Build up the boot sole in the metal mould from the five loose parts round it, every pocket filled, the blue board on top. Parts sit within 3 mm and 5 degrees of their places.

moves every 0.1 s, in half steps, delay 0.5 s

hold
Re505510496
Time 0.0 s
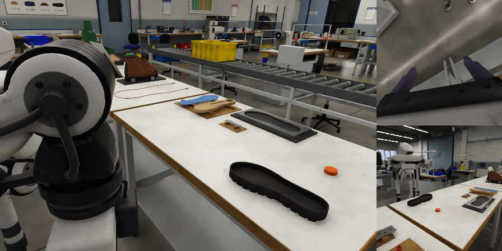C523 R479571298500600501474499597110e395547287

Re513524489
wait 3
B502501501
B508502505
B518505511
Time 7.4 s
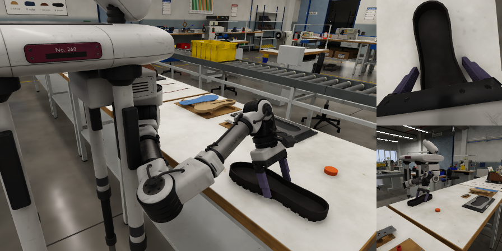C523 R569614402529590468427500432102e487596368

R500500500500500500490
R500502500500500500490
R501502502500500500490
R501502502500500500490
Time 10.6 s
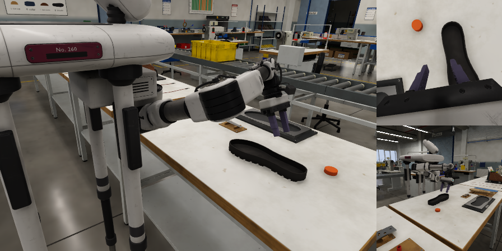C523 R585593453528590467423500436049e522545394

R462518470495498496500
R454524465495498496540
R459524469496498498540e464504469
R472520478496498498537
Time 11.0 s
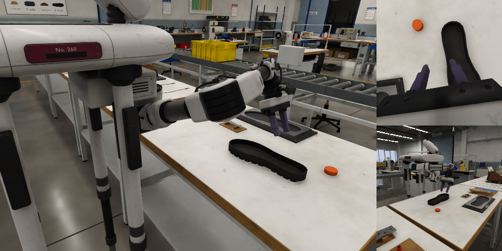C523 R585593453528590467423500436049e522545394

R485512488
R495504496
hold
hold
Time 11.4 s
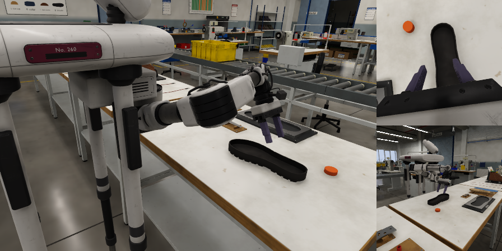C523 R577597447531588464424500435070e517547389

hold
hold
R500512500
R498528501
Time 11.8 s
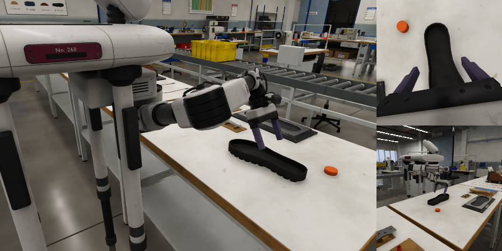C523 R574599444532587463425500434100e513547386

R497544502501500502500
R497550502
R498546501
R500538500e504514495
R500528500e502508496
R500518500502498499500e499504498
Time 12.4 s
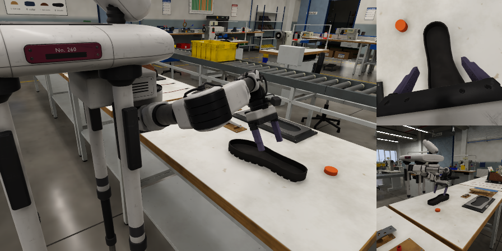C523 R574601444532587463425500434100e513548386

hold
R500502500500500500500
hold
R500500500500500500460
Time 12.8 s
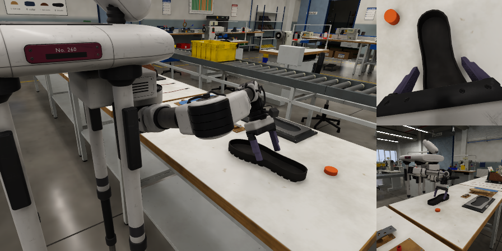C523 R574611444531588464424500434100e515553385

R500500500500500500460
R500500500500500500460
hold
R500500500500500500460
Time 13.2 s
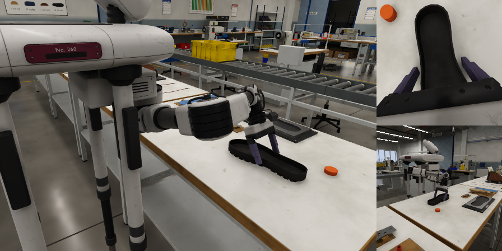C523 R574613445532588464425500434100e515553385

R500500500500500500490
R500500500500500500490
R500500500500500500490
R500500500500500500490
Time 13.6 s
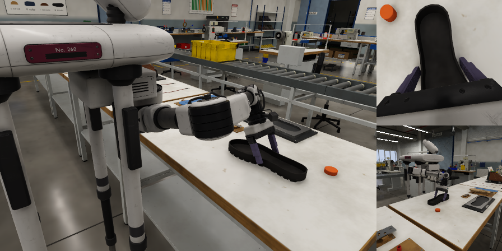C523 R574613445532588464425500434087e515553385

R500502500500500500490
R500502500500500500490
R500502500500500500490
R500502500500500500490
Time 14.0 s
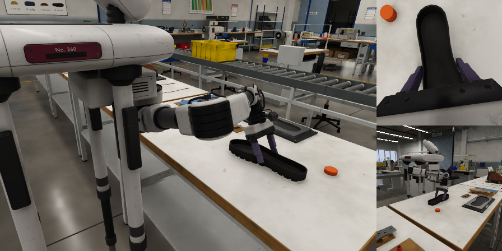C523 R574613445532588464425500434077e515553385

R500500500500500500490
R500500500500500500490
R500500500500500500490
R500496500500500500490
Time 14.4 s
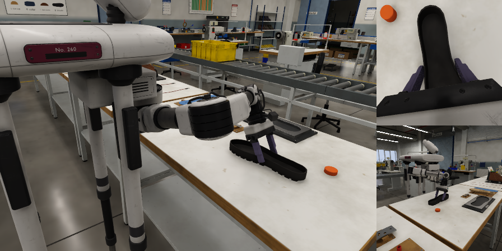C523 R574613445532588464425500434070e515553385

R500490500
R500472500
R500452500
R500436500
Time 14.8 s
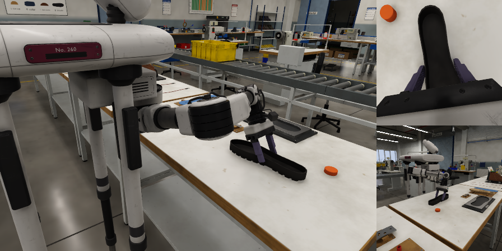C523 R574613445532588464425500434066e515553385

R500430500500500500490
R499438498e489472505
R500456500e492478505
R500474500e495486503
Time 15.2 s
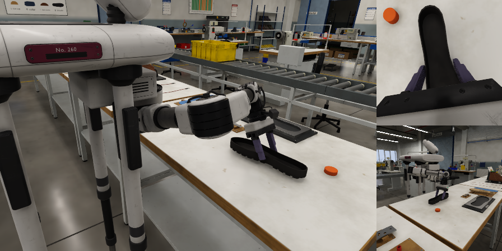C523 R574609445532588464425500434064e515552385

hold
hold
hold
hold
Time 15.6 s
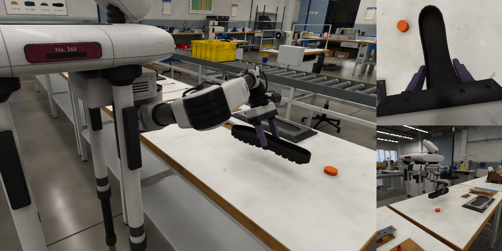C523 R573597444532588464425500434063e513547385

R506496513
R513494532500502500500
R524490560e556500547
R533488586500502500500
R541490609500504500500
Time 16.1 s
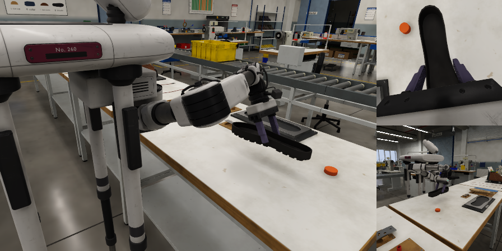C523 R574595445532588464425500434063e512545386

R546490620499504498500
R549494625499502498500e576494615
R550500627499502498500e566496622
R548506628502504499500e559506626
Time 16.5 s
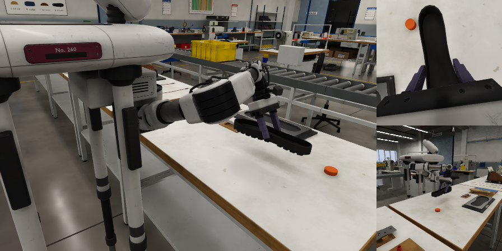C523 R577593454531588464424500435063e518545391

R548510628502504499500e550516627
R549516625501504497500e540522631
R547520622e529526631
R543522612499502498500e517528624
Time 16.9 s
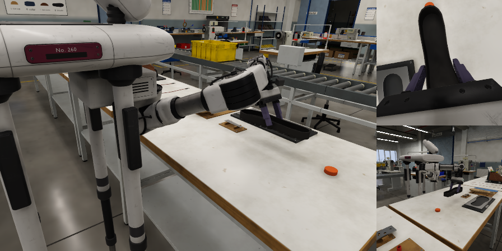C523 R587592479530588462422499437063e536544413

R538520597e509528611
R527514568502502499500e503520579
R517510541
R511504517
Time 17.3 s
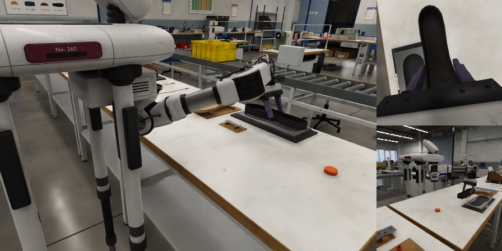C523 R597595506529587461420500440063e547547441

hold
hold
R500496500
R499498503
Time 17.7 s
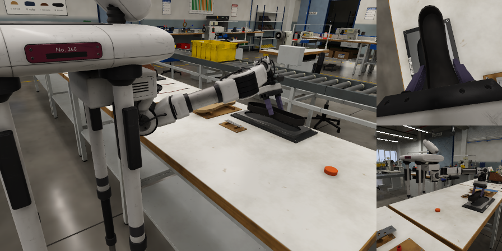C523 R604599524528587461419500441063e549553464

R498506515502500503500
R499514529505498504500
R500516538508498505500
R501516535508498505500
R498520520505498504500
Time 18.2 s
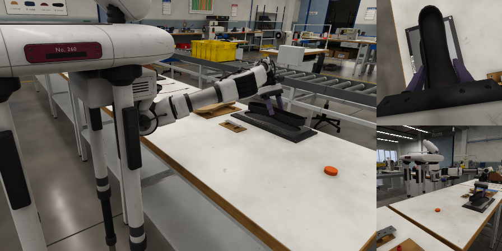C523 R605600525529588461419500441063e549554466

R499522506
R504518495
R506514494499500498500
R502512496496500498500
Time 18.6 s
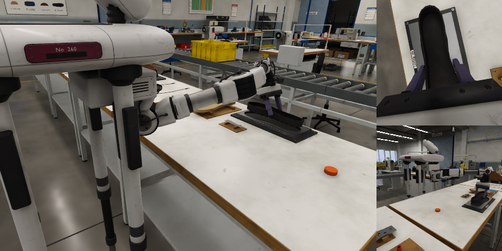C523 R605602530527589464419500441063e549556471

R501510497495500496500
R500510500495500496500
R498508501495500496500
R498504501
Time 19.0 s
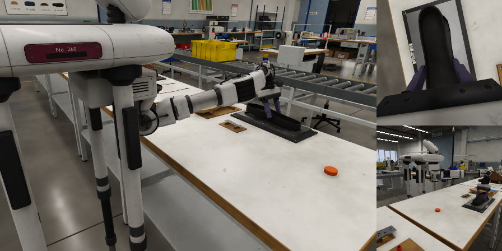C523 R605607533525591466420500440063e550559472

hold
hold
hold
hold
